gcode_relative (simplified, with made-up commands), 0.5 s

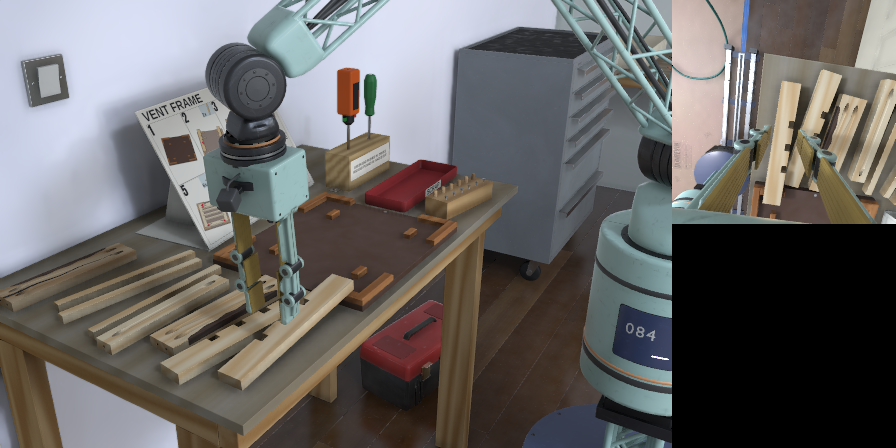R 736 -458 93, -8 0 -100, 1 -100 0, 52. Camera 1458 133 627, -77 -50 -40, -54 84 -1

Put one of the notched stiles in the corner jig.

G91 G1 X7.5 Y1.5 Z-17.7 A0.0 B0.8 C-1.2 S51.8
